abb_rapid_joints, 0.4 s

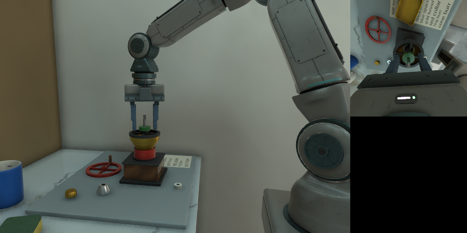R joints 42 19 31 103 -11 61 -121, 510 -136 173, 0 0 -100, -91 -42 0, 50. Torso joints 488. Camera 257 504 316, 24 -96 -17, -97 -25 1
MoveAbsJ [41.6,19.5,30.8,102.9,-11.5,60.7,-121.3], vmax, fine, tool0;
g_MoveTo 49.6;
Set_torso [487.5];

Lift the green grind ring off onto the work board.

MoveAbsJ [41.5,19.4,30.7,103.0,-11.4,60.7,-120.9], vmax, fine, tool0;
g_MoveTo 9.6;
